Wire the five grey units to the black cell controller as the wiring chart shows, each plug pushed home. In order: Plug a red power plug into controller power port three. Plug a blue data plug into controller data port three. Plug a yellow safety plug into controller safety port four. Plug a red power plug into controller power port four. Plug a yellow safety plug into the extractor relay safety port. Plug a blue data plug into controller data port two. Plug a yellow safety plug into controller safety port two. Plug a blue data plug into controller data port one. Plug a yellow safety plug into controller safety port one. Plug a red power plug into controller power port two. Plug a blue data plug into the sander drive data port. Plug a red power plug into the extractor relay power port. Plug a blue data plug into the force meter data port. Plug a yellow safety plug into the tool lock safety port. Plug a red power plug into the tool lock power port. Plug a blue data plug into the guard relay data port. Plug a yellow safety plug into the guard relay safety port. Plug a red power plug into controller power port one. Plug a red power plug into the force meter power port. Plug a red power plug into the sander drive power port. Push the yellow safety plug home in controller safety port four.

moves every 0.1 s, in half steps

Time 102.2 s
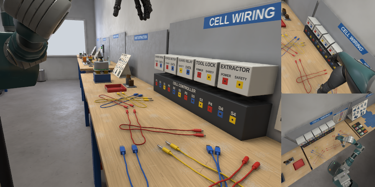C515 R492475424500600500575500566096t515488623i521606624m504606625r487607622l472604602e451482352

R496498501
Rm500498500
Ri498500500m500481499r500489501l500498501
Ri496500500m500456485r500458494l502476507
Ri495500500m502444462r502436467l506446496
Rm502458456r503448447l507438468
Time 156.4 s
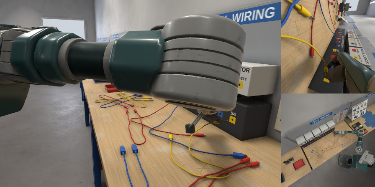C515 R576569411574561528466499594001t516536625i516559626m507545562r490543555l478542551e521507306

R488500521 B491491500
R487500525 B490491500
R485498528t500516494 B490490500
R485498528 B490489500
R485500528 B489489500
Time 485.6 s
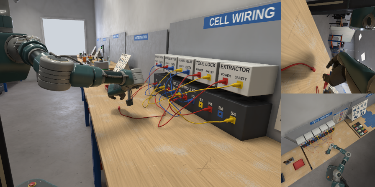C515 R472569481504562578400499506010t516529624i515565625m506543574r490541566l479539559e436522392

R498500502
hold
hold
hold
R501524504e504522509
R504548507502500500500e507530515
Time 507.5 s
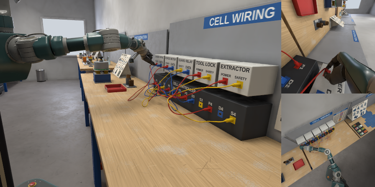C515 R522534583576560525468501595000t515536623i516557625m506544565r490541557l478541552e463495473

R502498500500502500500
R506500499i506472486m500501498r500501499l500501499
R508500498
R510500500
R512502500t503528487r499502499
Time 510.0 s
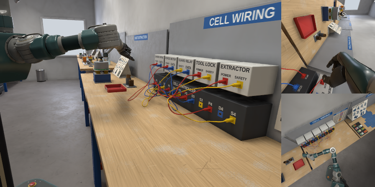C515 R480525568576560525468500595015t515526624i515568626m506543572r490541565l478540558e464493452

R402496461m500501502r500499501
R431496473r500499501
R467500488l500499501
hold
R498500500
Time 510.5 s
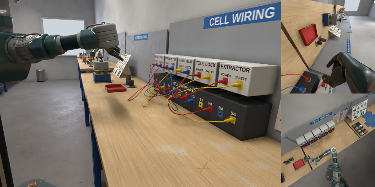C515 R466524562576560525468500595016t515526624i515568626m506544574r490540566l478539559e464492450

hold
hold
hold
B499496498
B498490493
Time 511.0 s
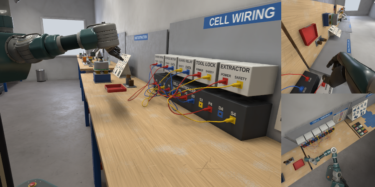C515 R467524561576560524469501595016t515526624i515568626m506544574r490540566l478539560e464492450

B496483488
B494476482
B492470478
B491465474
B490461471
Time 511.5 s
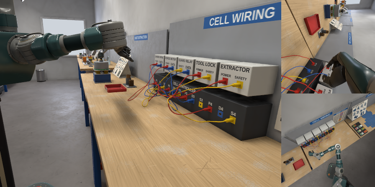C515 R487524540577561518477501597016t515526624i515568626m506544574r490540566l478539560e474492432

R496498501500500498500 B489457468
B488454466
B487451464
B486450463
B486450463
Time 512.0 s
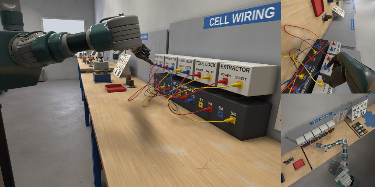C515 R516524501580560508490501599016t515526624i515568626m506544574r490540566l478539560e489492397

B486450463
B487451464
B488454466
B489458468
B490462471
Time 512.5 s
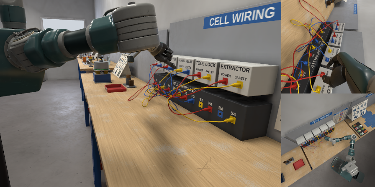C515 R540524460580560497503501600016t515526624i515568626m506544574r490540566l478539560e499492359

B491466475
B493472480
B494478484
B496484488
B498491493
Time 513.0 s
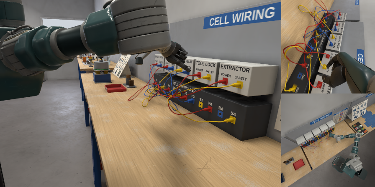C515 R549524438580560492509501600016t515526624i515568626m506544574r490540566l478539560e503492338

hold
hold
hold
hold
hold
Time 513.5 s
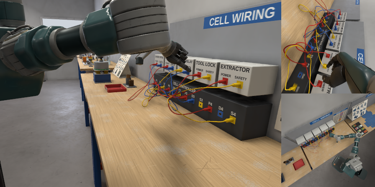C515 R549524438580560492509501600016t515526624i515568626m506544574r490540566l478539560e503492337

R469508476500496498500
R443520452499490496500
R456540423502484489500
R487564405503482483500
R516578397500480482500
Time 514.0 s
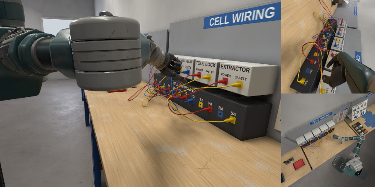C515 R542535420585552502497500600016t515526624i515568625m506544574r490540566l478539560e492504318

R529582404501476484500
R536586417501476494500
R539586429501476504500
R541564459500482508500
R539540492498490509500
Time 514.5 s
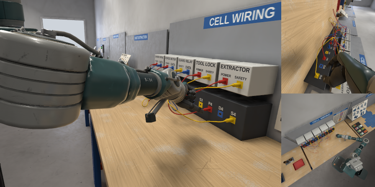C515 R553555403584551519478500598016t515525624i515568625m506544574r490540566l478539560e475510304

R535530513498490511500
R533530514498490511500
R533528512498492511500
R542522518498490509500
R556518525497490507500
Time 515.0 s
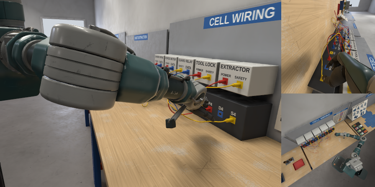C515 R565563406577559524470499595016t515526624i515568625m506544574r490540566l478539560e485508312

R563514530499490506500
R565510530499490504500
R570510531500494502500
R554508524
R523502512500498500500
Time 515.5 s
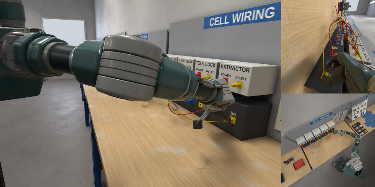C515 R582567413573562528465499594016t515526624i515568625m506544574r490540566l478539560e498510327

R500496502
hold
hold
R502504502
R510508500
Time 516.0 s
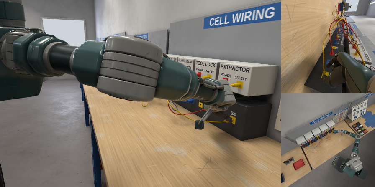C515 R583567413573562529464499593016t515526624i515568625m506544574r490540566l478539560e499511328

R512508500
R511506502
R504502501
hold
hold
Rt500502500i500497500
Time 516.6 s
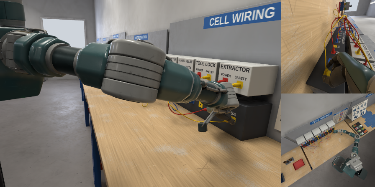C515 R585569413573562529465499593016t515526624i515568625m506544574r490540566l478539560e500512330

R498498500t499504500i500495500
Ri500495500
Rt500504500i501494500
Rt500504500i500494500
Ri500494500
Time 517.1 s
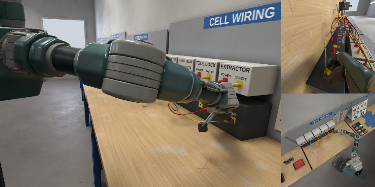C515 R586569413573562529465499593007t515531624i516561626m506544574r490540566l478539560e500512330

Rt500503500i500499499
Rt500503500i500500499
Rt500504500
Rt500504500
Rt501500500i500499500
Rt501510496i502488496m500500498r500500499l501501499
Rt502521491i504477490m500500497r500500497l501500497
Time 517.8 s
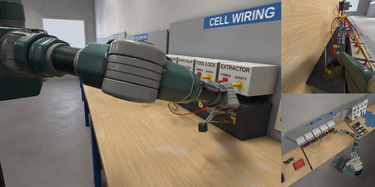C515 R586569413573562529465499594001t515536624i516560625m506544574r490540566l479539559e500512330

Rt503528487i506471486m500500497
Rm500500497r500500497l501500497
Rm500500497r500500497l501501497
Rm500500497
Rm500500497r500500497l500500498
Rm500500497r500501497l500500498
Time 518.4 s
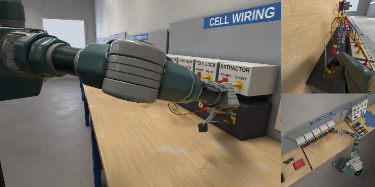C515 R586569413573562529465499593000t515537623i516559625m507544569r490540561l479540554e500512330

hold
R500496500m500500497r500501497l500501498e501512504
R502496502
R505496503
R507496505m500501497r500501499l500501499
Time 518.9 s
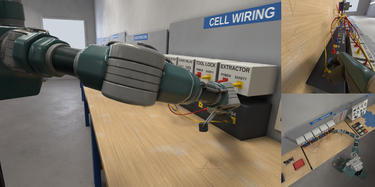C515 R586569413573562529464499593000t515537623i516559625m507544565r490541557l479541552e500513330

R511496504
R513496503
Rr500502499
hold
hold
R502496500t501514495i503485495r499500500
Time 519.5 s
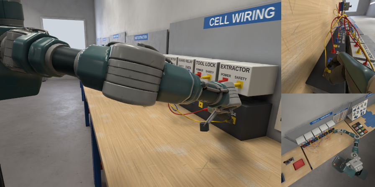C515 R586569413573562529464499593000t516537623i516559625m507545562r490543556l478541551e501513331

R498498498t500501500i500499500r500499500
R496498501t500499500i500501500
Rt500498500i499501500
Ri499502499
R494494499t501498500i500502500
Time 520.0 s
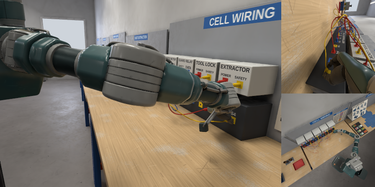C515 R586569414573562529464499593005t516534624i515562625m507545562r490542556l478541551e500513330

R471482490t500489500i500510500m500499504r500499502l500500502
R447472478t499487500m500500505r500498506l500499503
R427468464t499491500i500506500m500498508r500499505l501498506
R418470458m500499508
R414470456r500500502l500500503
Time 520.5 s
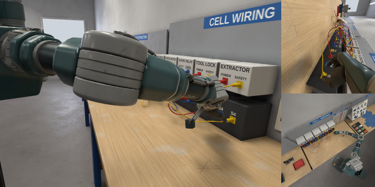C515 R572563406574561528465499594020t515523624i515571625m507543570r490541561l479539556e491509317

R416468456t500500501r500500502l500500502
R420464457m499500502l500500502
R422458459r500500502e432486448
R429458461r500500502e431490453
R441462469l500500501
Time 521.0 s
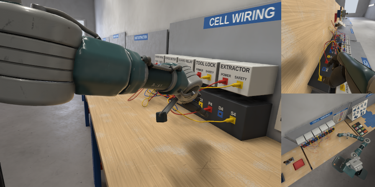C515 R551553395574561528465499594020t515523625i516571625m506543574r490541564l479539559e472504302

R466478484i499500500r500500502
R489492496
hold
hold
hold
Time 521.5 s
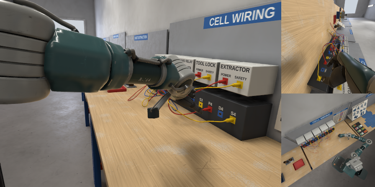C515 R547550393573562529464499593020t515523625i515571625m506543574r490541566l478539559e468503299

hold
hold
R498500502
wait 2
R496498503
hold
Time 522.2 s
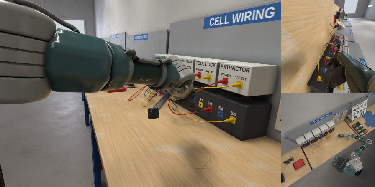C515 R547550393573562529464499593020t515523625i515571625m506543574r490541566l478539559e468503299

hold
hold
hold
hold
hold
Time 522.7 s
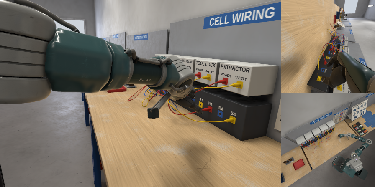C515 R547550393573562529464499593020t515523625i515571625m506543574r490541566l478539559e468503299

done
